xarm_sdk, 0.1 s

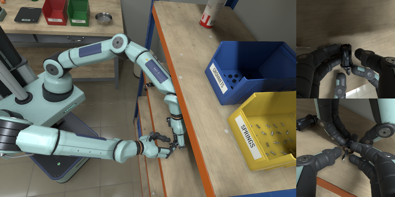R 790 282 26, 53 75 -41, 85 -45 28, 17, tips 0 -20 177, 15 20 178, -15 18 178. L 826 322 35, 42 -8 -90, 56 -76 33, 31, tips 0 31 176, 15 -22 178, -15 -22 178. Camera 779 -74 810, -24 52 -82, 80 59 14
right.set_servo_cartesian([790.4, 282.0, 26.2, 145.8, -60.4, 92.8])
right.set_gripper_position(94)
right.move_thumb(0.0, -20.4, 176.6)
right.move_index(15.2, 19.6, 178.2)
right.move_middle(-15.2, 18.5, 178.3)
left.set_servo_cartesian([825.6, 322.0, 34.8, 160.0, -16.3, 42.0])
left.set_gripper_position(170)
left.move_thumb(0.0, 31.4, 176.3)
left.move_index(15.2, -21.7, 177.9)
left.move_middle(-15.2, -21.6, 178.4)

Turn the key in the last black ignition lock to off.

right.set_servo_cartesian([790.4, 282.2, 25.8, 145.8, -60.4, 92.8])
right.set_gripper_position(37)
right.move_thumb(0.0, -15.2, 176.6)
right.move_index(15.2, 13.9, 178.3)
right.move_middle(-15.2, 12.3, 178.3)
left.set_servo_cartesian([824.8, 320.7, 33.9, 160.0, -16.1, 42.0])
left.set_gripper_position(116)
left.move_thumb(0.0, 22.4, 173.7)
left.move_index(15.2, -15.9, 176.3)
left.move_middle(-15.2, -15.1, 175.8)
